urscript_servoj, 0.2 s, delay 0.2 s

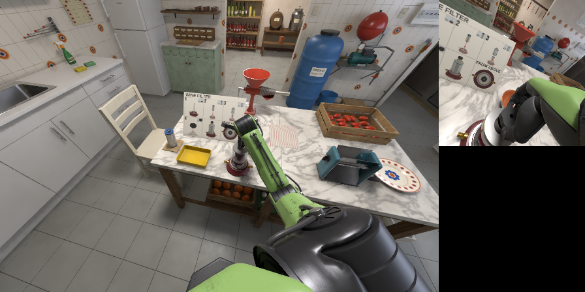R joints 21 27 103 -97 51, 548 -371 1023, 7 4 -100, 60 -80 1, 36, tips 15 22 124, 24 73 125, 6 73 125, -10 41 64. Torso joints 812. Base. Camera 121 -35 1566, 61 -30 -74, -44 -90 0
servoj([0.3702, 0.4641, 1.8036, -1.6976, 0.8878])
rq_move(160)
set_thumb([0.015, 0.022, 0.124])
set_index([0.024, 0.073, 0.125])
set_middle([0.006, 0.073, 0.125])
set_ring([-0.010, 0.041, 0.064])
set_torso([0.812])
set_base([0.000, 0.000, 0.0000])

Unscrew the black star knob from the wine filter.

servoj([0.3379, 0.4301, 1.8387, -1.5447, -0.0120])
rq_move(200)
set_thumb([0.016, 0.034, 0.122])
set_index([0.023, 0.066, 0.124])
set_middle([0.006, 0.067, 0.123])
set_ring([-0.010, 0.041, 0.060])
set_base([0.000, 0.000, -0.0004])
